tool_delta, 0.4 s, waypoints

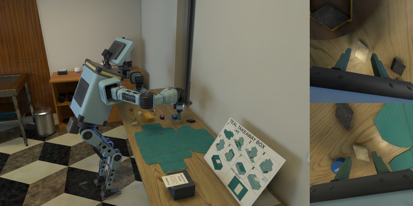R 191 832 1624, 0 100 0, -5 0 -100, 52. L -142 846 1998, -1 100 1, 94 1 -34, 52. Base. Camera 880, 0 40 92, 100 0 0

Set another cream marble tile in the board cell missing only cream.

R500500500 L500501510500500498500
